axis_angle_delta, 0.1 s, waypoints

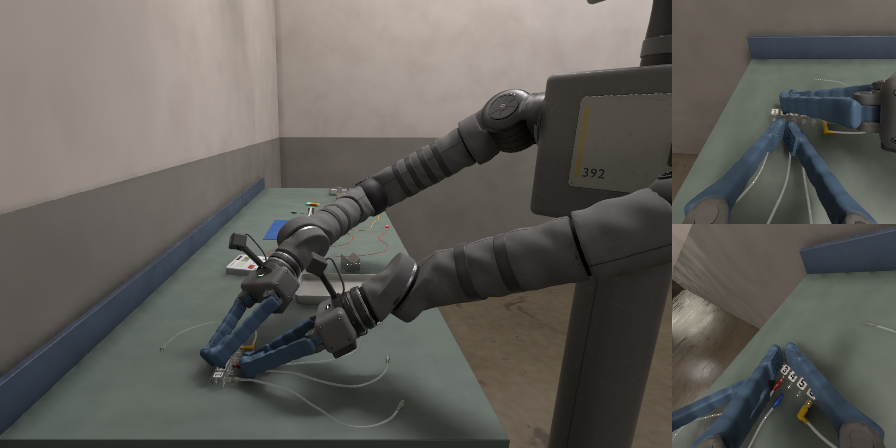R 713 -331 879, 85 25 -47, 10 -94 -32, 5. L 677 -287 870, 71 -53 -46, -66 -73 -17, 0. Camera 915 169 1215, -64 -73 -25, -75 66 0

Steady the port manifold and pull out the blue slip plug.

right position: 0.0 0.0 -0.2; rotation: -0.86 0.52 -0.02 0.3; gripper: 0.8
left position: -0.5 0.2 0.7; rotation: -0.90 0.42 -0.12 4.1; gripper: 1.0
